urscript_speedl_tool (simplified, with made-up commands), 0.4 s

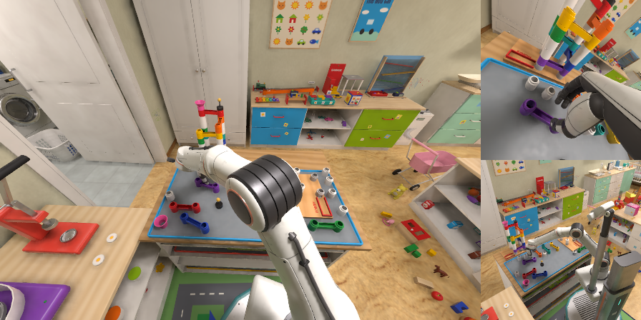R -161 668 588, 1 100 0, 35 -1 94, 38, tips 22 37 177, 34 96 178, 9 96 178, -14 57 94, -31 55 85. Base. Camera 1535, 0 68 74, 100 0 0

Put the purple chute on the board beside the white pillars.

speedl(in_tool([0.045, -0.023, 0.003, 0.00, 0.01, 0.07]), a=5)
rq_move(184)
set_thumb([0.000, 0.000, 0.000])
set_index([0.000, 0.000, 0.000])
set_middle([0.000, 0.000, 0.000])
set_ring([0.000, 0.000, 0.000])
set_little([0.000, 0.000, 0.000])
set_base([0.000, 0.000, 0.000])
